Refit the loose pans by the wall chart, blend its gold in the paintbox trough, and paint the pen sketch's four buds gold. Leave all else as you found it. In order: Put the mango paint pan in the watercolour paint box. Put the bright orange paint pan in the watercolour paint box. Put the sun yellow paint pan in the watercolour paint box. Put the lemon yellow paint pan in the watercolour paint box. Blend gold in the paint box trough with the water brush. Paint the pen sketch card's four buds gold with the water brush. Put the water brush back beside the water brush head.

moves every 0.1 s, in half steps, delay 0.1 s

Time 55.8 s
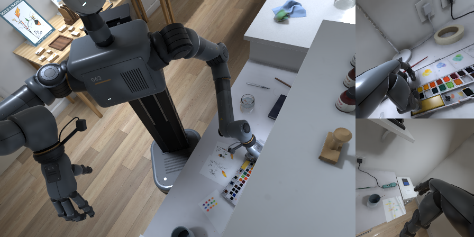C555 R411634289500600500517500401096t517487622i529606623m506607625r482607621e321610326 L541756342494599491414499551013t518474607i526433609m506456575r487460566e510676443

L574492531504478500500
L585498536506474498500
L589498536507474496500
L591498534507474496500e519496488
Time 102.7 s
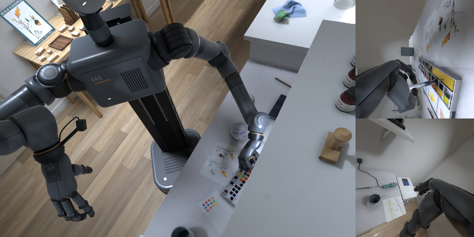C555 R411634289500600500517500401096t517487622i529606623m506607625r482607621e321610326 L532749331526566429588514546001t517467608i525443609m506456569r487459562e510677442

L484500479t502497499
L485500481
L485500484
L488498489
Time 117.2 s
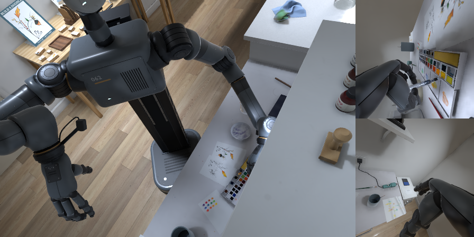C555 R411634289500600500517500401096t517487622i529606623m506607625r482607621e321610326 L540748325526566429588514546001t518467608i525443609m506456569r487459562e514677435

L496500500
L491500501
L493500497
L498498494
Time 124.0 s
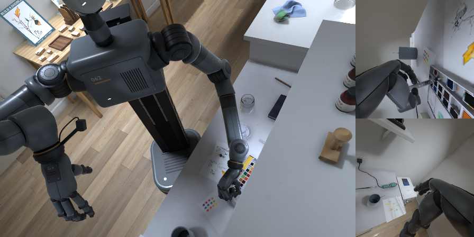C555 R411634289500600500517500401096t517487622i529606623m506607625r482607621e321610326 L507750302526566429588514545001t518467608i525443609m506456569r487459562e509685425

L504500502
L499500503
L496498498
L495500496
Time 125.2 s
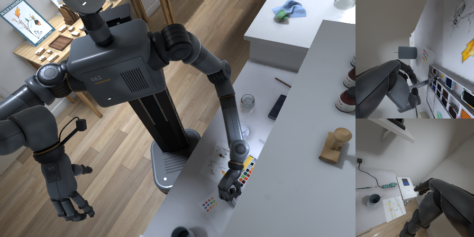C555 R411634289500600500517500401096t517487622i529606623m506607625r482607621e321610326 L508750302526566429588514545001t518467608i525443609m506456569r487459562e510685425

L536476527
L562490541
L576498549
L578498548
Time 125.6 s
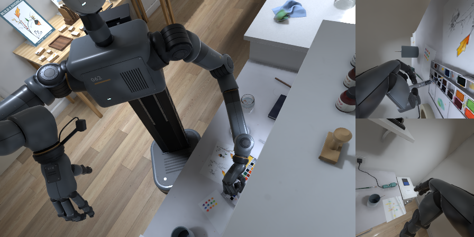C555 R411634289500600500517500401096t517487622i529606623m506607625r482607621e321610326 L517746309526566429588514545001t518467608i525443609m506456569r487459562e513681431

L578498548
L574500545
L555508534
L533512519
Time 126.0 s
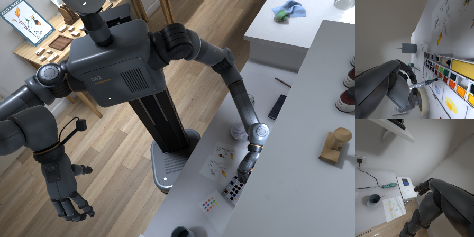C555 R411634289500600500517500401096t517487622i529606623m506607625r482607621e321610326 L531746318526566429588514545001t518467608i525443609m506456569r487459562e514678434

L516512506
L507506500
L504502500
L507502503
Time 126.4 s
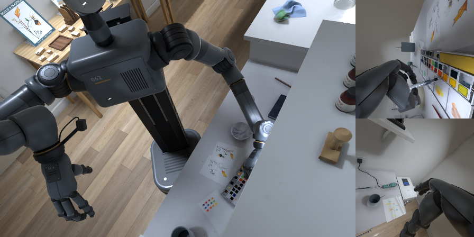C555 R411634289500600500517500401096t517487622i529606623m506607625r482607621e321610326 L536748320526566429588514545001t518467608i525443609m506456569r487459562e514678433

L506500506
L503500508
L496500505
L491500501
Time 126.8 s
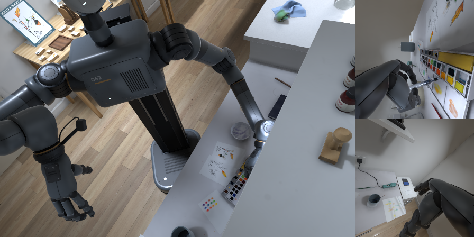C555 R411634289500600500517500401096t517487622i529606623m506607625r482607621e321610326 L537749322526566429588514546001t518467608i525443609m506456569r487459562e514678434

L492500495
L497500492
L504498495
L509500499
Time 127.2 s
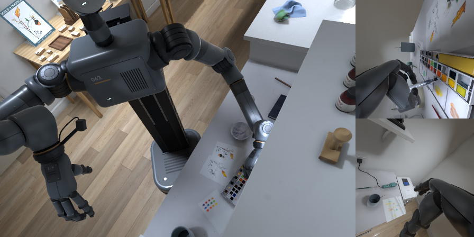C555 R411634289500600500517500401096t517487622i529606623m506607625r482607621e321610326 L536748320526566429588514546001t518467608i525443609m506456569r487459562e514678433

L508500505
L503498508
L494498506
L491500501
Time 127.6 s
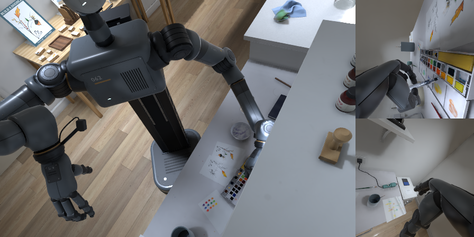C555 R411634289500600500517500401096t517487622i529606623m506607625r482607621e321610326 L537748322526566429588514546001t518467608i525443609m506456569r487459562e514678434

L492502495
L497500492
L506500494
L509500499
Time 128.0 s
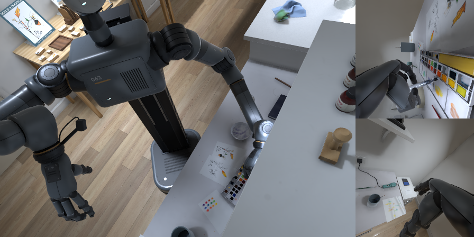C555 R411634289500600500517500401096t517487622i529606623m506607625r482607621e321610326 L536748320526566429588514546001t518467608i525443609m506456569r487459562e514678433

hold
hold
hold
L500500504
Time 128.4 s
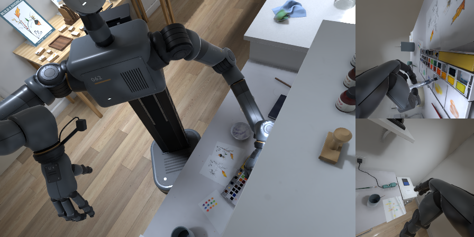C555 R411634289500600500517500401096t517487622i529606623m506607625r482607621e321610326 L537748321526566429588514545001t518467608i525443609m506456569r487459562e515678433

L500498507
L493490504
L484482494
L464486478
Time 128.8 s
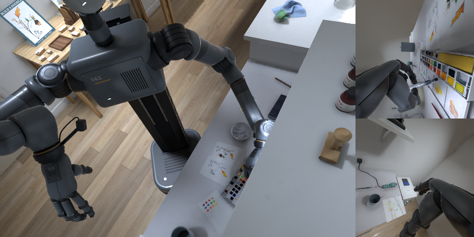C555 R411634289500600500517500401096t517487622i529606623m506607625r482607621e321610326 L536747321526566429588514546001t518467608i525443609m506456569r487459562e515677435

L444496465
L431500456e486518485
L428500454
L426500455
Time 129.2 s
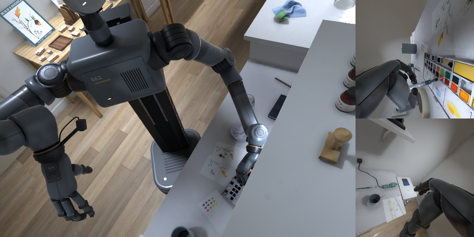C555 R411634289500600500517500401096t517487622i529606623m506607625r482607621e321610326 L524746313526566429588514546001t518467608i525443609m506456569r487459562e513680432

L430500457
L437502462
L448504467
L468514480
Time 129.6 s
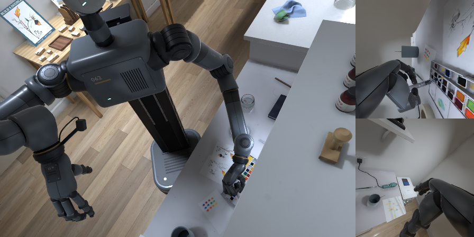C555 R411634289500600500517500401096t517487622i529606623m506607625r482607621e321610326 L510746304526566429588514546001t518467608i525443609m506456569r487459562e512683426

L488522493
L498518501
L501508502
L504504502
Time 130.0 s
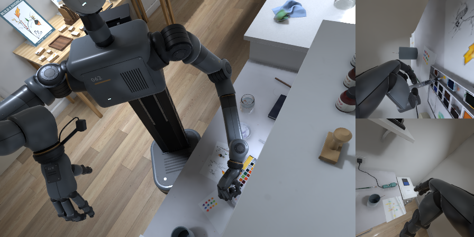C555 R411634289500600500517500401096t517487622i529606623m506607625r482607621e321610326 L507750302526566429588514545001t518467608i525443609m506456569r487459562e509685425

L505502504
L501500502
L494498499
L494498494
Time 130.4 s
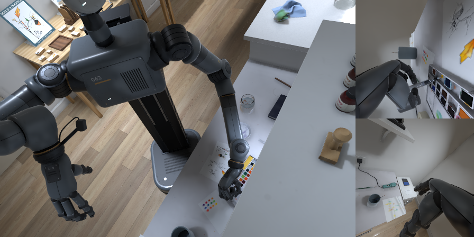C555 R411634289500600500517500401096t517487622i529606623m506607625r482607621e321610326 L507750303526566429588514545001t518467608i525443609m506456569r487459562e509685425

L496500493
L501502497
L506500501
L506500506
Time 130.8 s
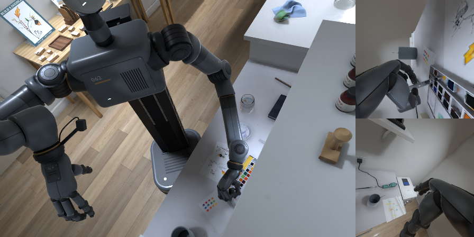C555 R411634289500600500517500401096t517487622i529606623m506607625r482607621e321610326 L507750302526566429588514545001t518467608i525443609m506456569r487459562e509685424

L505500508
L499498506
L493498497
L493500493
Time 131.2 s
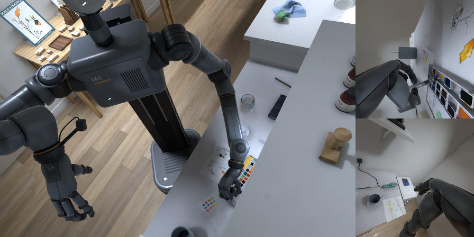C555 R411634289500600500517500401096t517487622i529606623m506607625r482607621e321610326 L507750303526566429588514545001t518467608i525443609m506456569r487459562e509685425

L495500492
hold
hold
hold
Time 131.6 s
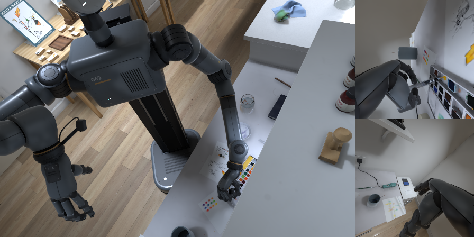C555 R411634289500600500517500401096t517487622i529606623m506607625r482607621e321610326 L506750302526566429588514545001t518467608i525443609m506456569r487459562e509685424

L506486506
L515474512
L535480525
L553492538
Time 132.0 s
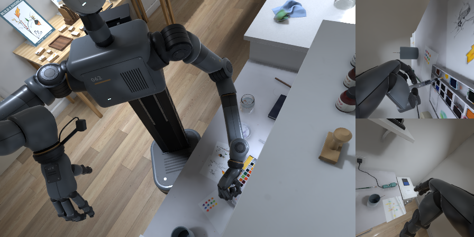C555 R411634289500600500517500401096t517487622i529606623m506607625r482607621e321610326 L509747303526566429588514545001t518467608i525443609m506456569r487459562e512682427

L567496545
L570498546
L570498546
L568500547
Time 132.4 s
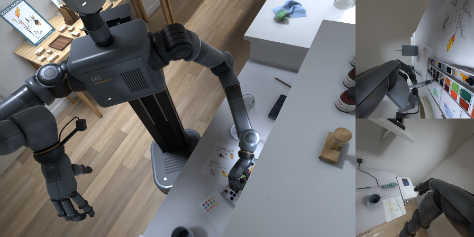C555 R411634289500600500517500401096t517487622i529606623m506607625r482607621e321610326 L523746313526566429588514545001t518467608i525443609m506456569r487459562e513679433

L567498545
L565500542
L547506529
L528514518
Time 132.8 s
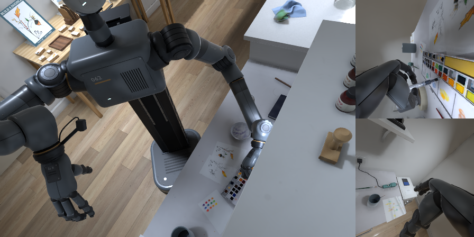C555 R411634289500600500517500401096t517487622i529606623m506607625r482607621e321610326 L537746323526566429588514545001t518467608i525443609m506456569r487459562e515677436

L512512507
L504508500
L504504500
L506502501
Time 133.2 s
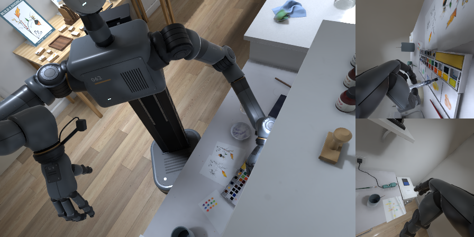C555 R411634289500600500517500401096t517487622i529606623m506607625r482607621e321610326 L539748324526566429588514545001t518467608i525443609m506456569r487459562e515677435

L506500506e496502500
L503500508e493502504
L496500505
L491498501
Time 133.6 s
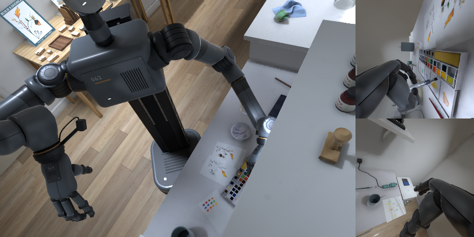C555 R411634289500600500517500401096t517487622i529606623m506607625r482607621e321610326 L540749325526566429588514546001t518467608i525443609m506456569r487459562e514678435

L492500495t500498499
L497500492
L504500495
L509500499
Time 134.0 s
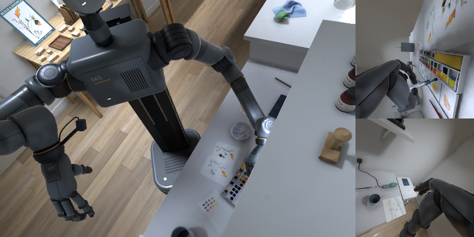C555 R411634289500600500517500401096t517487622i529606623m506607625r482607621e321610326 L539748324526566429588514545001t517467608i525443609m506456569r487459562e514678435

L508500505
L503498508
L494498506
L491500501
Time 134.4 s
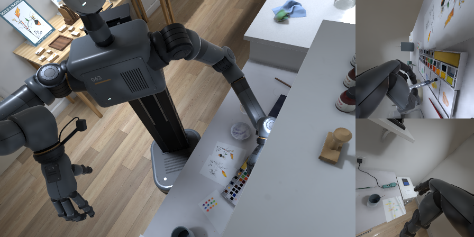C555 R411634289500600500517500401096t517487622i529606623m506607625r482607621e321610326 L540748325526566429588514546001t517467608i525443609m506456569r487459562e514677435

L493502497
L497500492
L503500493
L509500499
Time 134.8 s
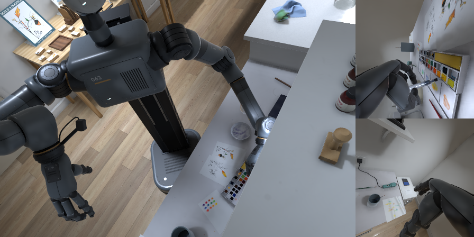C555 R411634289500600500517500401096t517487622i529606623m506607625r482607621e321610326 L539749324526566429588514545001t517467608i525443609m506456569r487459562e514678434

L508498505
L503498508
L494500506
L492500503
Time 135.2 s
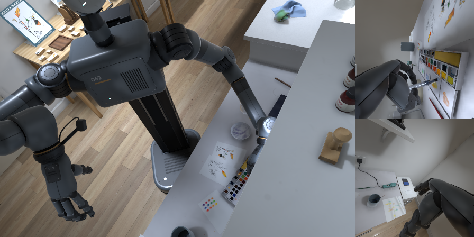C555 R411634289500600500517500401096t517487622i529606623m506607625r482607621e321610326 L540748325526566429588514546001t517467608i525443609m506456569r487459562e514678435

hold
L497500499
hold
hold
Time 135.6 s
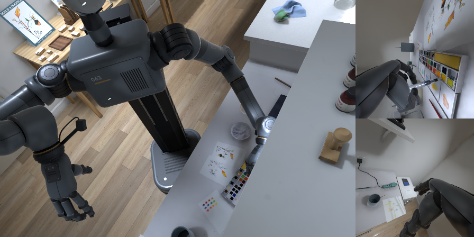C555 R411634289500600500517500401096t517487622i529606623m506607625r482607621e321610326 L539749325526566429588514546001t517467608i525443609m506456569r487459562e514678435

L500500496
L500500493
L504500495
L507500500
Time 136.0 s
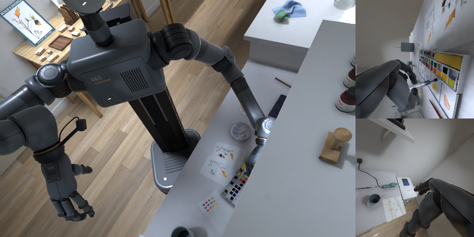C555 R411634289500600500517500401096t517487622i529606623m506607625r482607621e321610326 L539749324526566429588514545001t517467608i525443609m506456569r487459562e514678435

L508498505
L503498508
L496500505
L491500501
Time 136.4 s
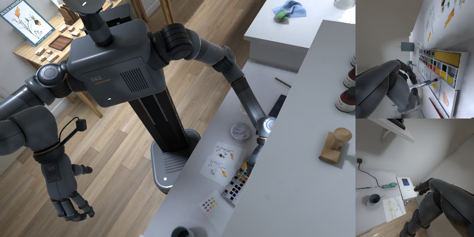C555 R411634289500600500517500401096t517487622i529606623m506607625r482607621e321610326 L540748325526566429588514546001t517467608i525443609m506456569r487459562e514677435

L492500495
L497498492
L494490490
L484482489
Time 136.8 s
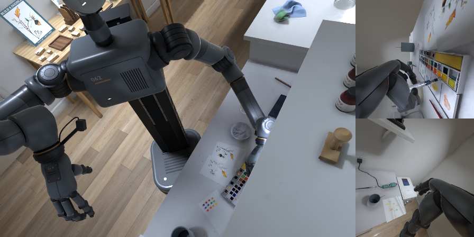C555 R411634289500600500517500401096t517487622i529606623m506607625r482607621e321610326 L539748324526566429588514546001t517467608i525443609m506456569r487459562e514677435

L462486477
L440494462
L427500452
L426500450
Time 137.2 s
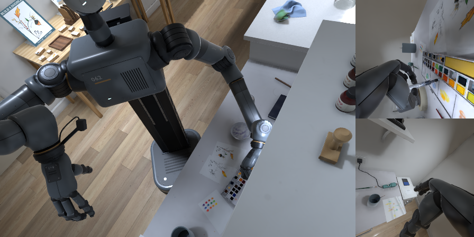C555 R411634289500600500517500401096t517487622i529606623m506607625r482607621e321610326 L530746318526566429588514546001t517467608i525443609m506456569r487459562e513679434

L424500449
L427500452
L433502458
L443504463
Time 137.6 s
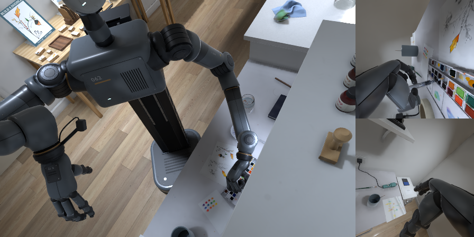C555 R411634289500600500517500401096t517487622i529606623m506607625r482607621e321610326 L514746307526566429588514546001t517467608i525443609m506456569r487459562e512682428

L463514476
L486522490
L499520498
L503508501
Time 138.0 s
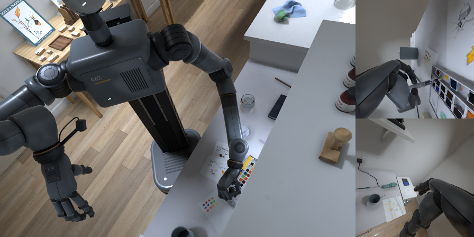C555 R411634289500600500517500401096t517487622i529606623m506607625r482607621e321610326 L507750302526566429588514546001t517467608i525443609m506456569r487459562e510685425

L505504504
L506502506
L499500503
L493498497
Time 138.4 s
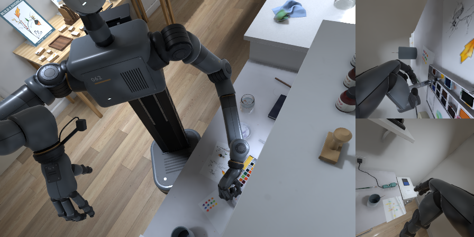C555 R411634289500600500517500401096t517487622i529606623m506607625r482607621e321610326 L508751303526566429588514545001t517467608i525443609m506456569r487459562e509685425

L493500493
L497500492
L501500497
L507500503
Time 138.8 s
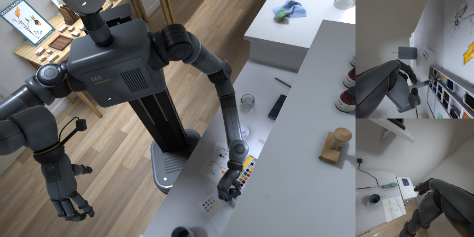C555 R411634289500600500517500401096t517487622i529606623m506607625r482607621e321610326 L507750302526566429588514545001t517467608i525443609m506456569r487459562e509685424

L507500507
L505500508
L498498504
L494498499
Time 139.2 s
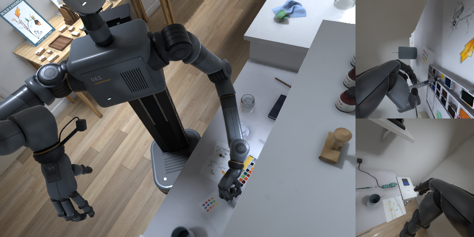C555 R411634289500600500517500401096t517487622i529606623m506607625r482607621e321610326 L508751303526566429588514545001t517467608i525443609m506456569r487459562e509685425

L493500497
hold
hold
hold
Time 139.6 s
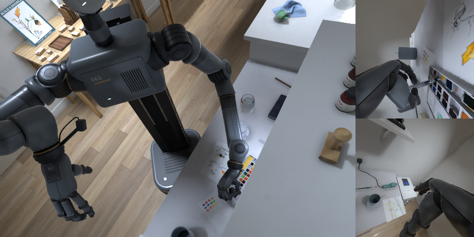C555 R411634289500600500517500401096t517487622i529606623m506607625r482607621e321610326 L507750302526566429588514545001t517467608i525443609m506456569r487459562e509685425

L501484502e503496505
L505472504
L524476515
L544486529
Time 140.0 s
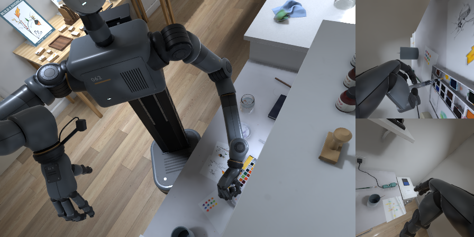C555 R411634289500600500517500401096t517487622i529606623m506607625r482607621e321610326 L508747303526566429588514545001t517467608i525443609m506456569r487459562e511683427

L559494541
L568500547
L572502549
L571500547
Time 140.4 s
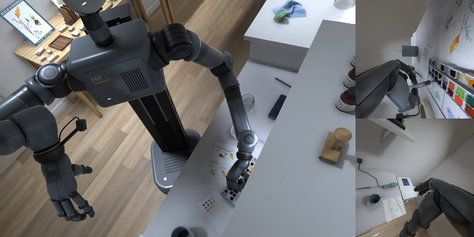C555 R411634289500600500517500401096t517487622i529606623m506607625r482607621e321610326 L521746312526566429588514545001t517467608i525443609m506456569r487459562e513679433

L570500546
L567500545
L557502537
L539502525
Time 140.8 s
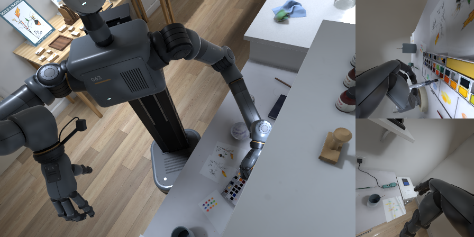C555 R411634289500600500517500401096t517487622i529606623m506607625r482607621e321610326 L536746322526566429588514545001t517467608i525443609m506456569r487459562e514677436

L519500511
hold
hold
hold
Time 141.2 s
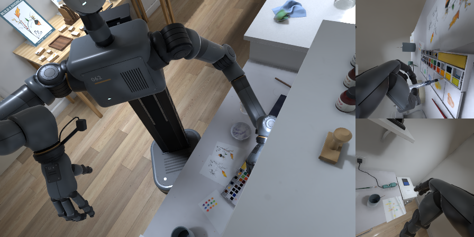C555 R411634289500600500517500401096t517487622i529606623m506607625r482607621e321610326 L540746325526566429588514545001t517467608i525443609m506456569r487459562e515676436

L494502499
L492506498
L494508499
L499510498
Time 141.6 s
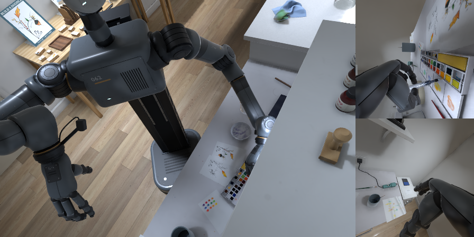C555 R411634289500600500517500401096t517487622i529606623m506607625r482607621e321610326 L539747324526566429588514546001t517467608i525443609m506456569r487459562e514677436

L501510494
L503510493
L506506498
L508502502
